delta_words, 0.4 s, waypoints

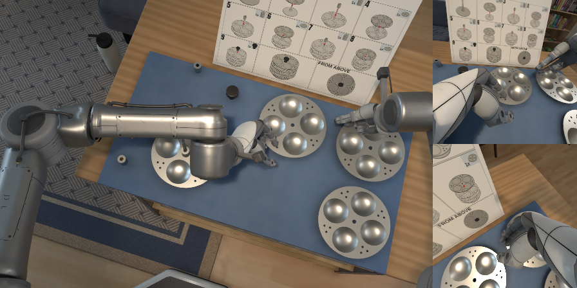R 316 967 346, -64 76 12, 76 61 21, 23, tips 15 31 134, 25 70 135, 6 70 135, -11 43 72. L 140 974 267, 61 76 -23, -11 -20 -97, 21, tips 14 -25 134, 16 -77 136, 7 -47 80, -11 -44 71. Base. Camera 1039, 0 96 28, 100 0 0

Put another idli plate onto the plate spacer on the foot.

R up 1 tipaway 0 open 1t500500500m501500499r500501500 L left 2 away 1 tipaway 0 close 1t500500500i500500500m500500500r500500500 B499501500
